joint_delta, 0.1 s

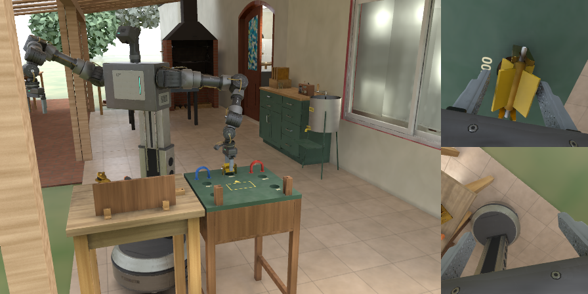R joints 131 40 -128 108 -72 26 152, 500 -333 404, 0 0 -100, 0 -100 0, 110. L joints 95 127 -147 112 -40 -20 17, 22 577 43, 1 0 -100, -77 -64 0, 62. Torso joints 881. Base. Camera 1910 1307 747, -89 -37 -28, -38 92 -1

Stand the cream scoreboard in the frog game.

R500501500500500500499500 L447505560538482506523500
